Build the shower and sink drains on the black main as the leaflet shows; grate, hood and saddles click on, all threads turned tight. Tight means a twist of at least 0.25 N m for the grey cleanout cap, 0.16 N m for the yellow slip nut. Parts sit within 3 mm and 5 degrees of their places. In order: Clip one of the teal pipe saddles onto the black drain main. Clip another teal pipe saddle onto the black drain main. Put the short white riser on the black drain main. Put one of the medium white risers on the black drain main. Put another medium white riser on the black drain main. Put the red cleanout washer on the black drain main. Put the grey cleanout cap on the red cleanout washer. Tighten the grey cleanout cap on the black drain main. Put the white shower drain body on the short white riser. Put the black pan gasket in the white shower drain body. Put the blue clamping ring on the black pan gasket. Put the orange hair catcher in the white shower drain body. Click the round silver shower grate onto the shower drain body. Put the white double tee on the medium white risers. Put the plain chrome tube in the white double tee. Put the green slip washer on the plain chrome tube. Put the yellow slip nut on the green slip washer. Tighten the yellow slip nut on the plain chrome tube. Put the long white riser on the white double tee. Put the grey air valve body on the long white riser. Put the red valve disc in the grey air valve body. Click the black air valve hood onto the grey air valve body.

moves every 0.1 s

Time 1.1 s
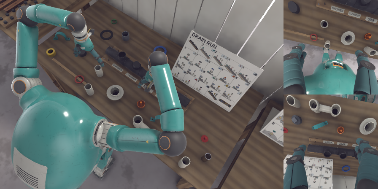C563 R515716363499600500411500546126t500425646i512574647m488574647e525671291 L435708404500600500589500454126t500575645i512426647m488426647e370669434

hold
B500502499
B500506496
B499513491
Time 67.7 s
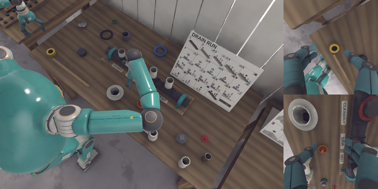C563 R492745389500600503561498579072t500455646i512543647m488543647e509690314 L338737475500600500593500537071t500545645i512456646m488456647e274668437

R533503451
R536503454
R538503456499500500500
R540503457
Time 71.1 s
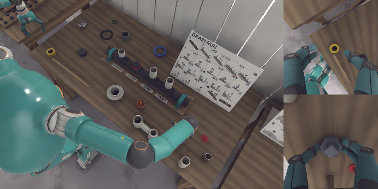C563 R552773321500600500561500580051t500466646i512533647m488534647e499679282 L338737475500600500593500537071t500545645i512456646m488456647e274668437

Rt500507498i500496499m500495499
Rt500517495i500489497m500487497
Rt500526491i500482495m500479494
Ri500482495m500478494
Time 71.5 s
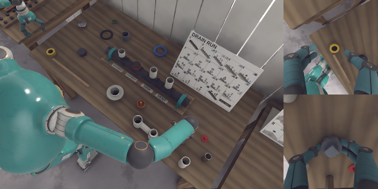C563 R552773321500600500561500580047t500468645i512531646m488533647e499679282 L338737475500600500593500537071t500545645i512456646m488456647e274668437

R500498500t500527491i500480495m500476494
R500488500500498500500
R497476502500493500500
R486468510500482500500
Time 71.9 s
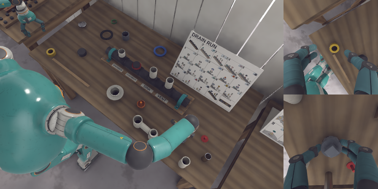C563 R552769321500600500559500581046t500469645i512530646m488533647e497676281 L338737475500600500593500537071t500545645i512456646m488456647e274668437

R473467520500471500500
R463474529500465500500
R457485533499464500500
R455490535499465500500
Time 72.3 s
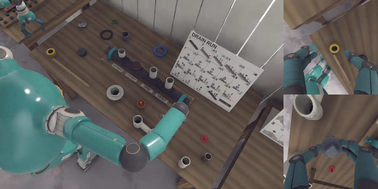C563 R537756333501600500512500599046t500469645i512530646m488533647e494670278 L338737475500600500593500537071t500545645i512456646m488456647e274668437

R454490536500465500500
R455490537500465500500
R455489539500464501500
R458490540499464501500
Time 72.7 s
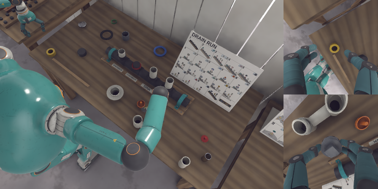C563 R520752347501600500466500594046t500469645i512530646m488533647e496672280 L338737475500600500593500537071t500545645i512456646m488456647e274668437

R461490543500464501500e518520524
R464489546500465500500
R466488550500464500500
R471490550500465501500
